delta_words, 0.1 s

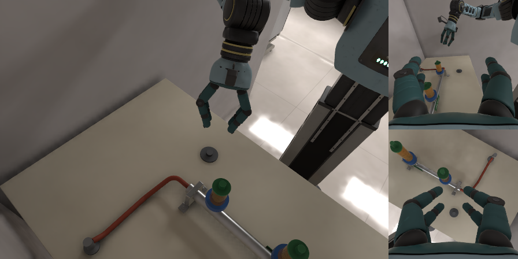R 92 447 359, -11 87 -49, -98 0 21, 36, tips 19 -26 131, 19 26 131, -19 27 132, -19 -26 131. L 423 411 167, -78 7 62, 63 10 77, 112, tips 19 66 131, 19 -66 131, -19 -66 131, -19 66 131. Base. Camera 753, 6 80 60, 100 -8 0

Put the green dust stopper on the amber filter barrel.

R away 2 tipaway 0 open 1t500500500i500500500m500500500r500500500 L right 0 tipaway 0 B500500500
